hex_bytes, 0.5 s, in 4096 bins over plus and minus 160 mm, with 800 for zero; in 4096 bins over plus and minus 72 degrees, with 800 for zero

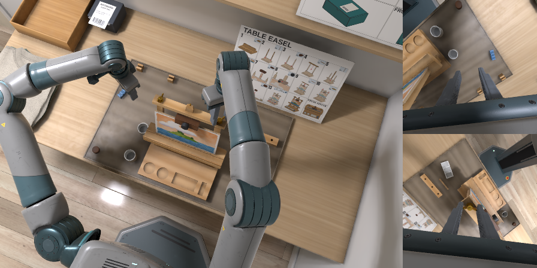R 57 1095 370, -8 98 -20, -91 -15 -39, 34. L -252 1219 512, 0 100 0, -65 0 76, 44. Camera 1455, 0 96 28, 100 0 0

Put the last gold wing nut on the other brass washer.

8067F67FF8008008009D2801800800800800800A7B
